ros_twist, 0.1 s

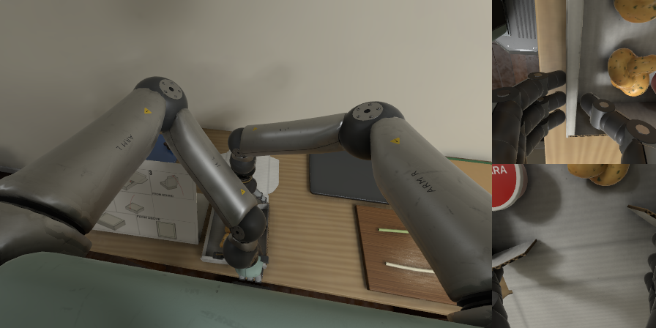R 466 73 36, -4 0 -100, 1 100 0, 126, tips 0 -82 141, 23 81 143, 0 81 143, -23 81 143. L 253 5 44, 8 -15 -99, 100 0 8, 13, tips 0 15 145, 23 -16 147, 0 -15 147, -23 -15 146. Base. Head 9 54. Camera 128 11 747, 57 9 -82, 15 -99 0

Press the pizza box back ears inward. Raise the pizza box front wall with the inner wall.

right_twist: {linear: {x: -0.114, y: -0.002, z: -0.005}, angular: {x: 0.00, y: 0.00, z: 0.00}}
right_gripper: {position: 0.126}
right_thumb: {thumb_x: 0.000, thumb_y: 0.000, thumb_z: 0.000}
right_index: {index_x: 0.000, index_y: 0.000, index_z: 0.000}
right_middle: {middle_x: 0.000, middle_y: 0.000, middle_z: 0.000}
right_ring: {ring_x: 0.000, ring_y: 0.000, ring_z: 0.000}
left_twist: {linear: {x: 0.000, y: 0.000, z: 0.000}, angular: {x: 0.00, y: 0.00, z: 0.00}}
left_gripper: {position: 0.008}
left_thumb: {thumb_x: 0.000, thumb_y: -0.013, thumb_z: 0.000}
left_index: {index_x: 0.000, index_y: 0.000, index_z: 0.000}
left_middle: {middle_x: 0.000, middle_y: 0.000, middle_z: 0.000}
left_ring: {ring_x: 0.000, ring_y: 0.011, ring_z: 0.000}
cmd_vel: {linear: {x: 0.000, y: 0.000}, angular: {z: 0.00}}
head: {pan: 0.00, tilt: 0.00}
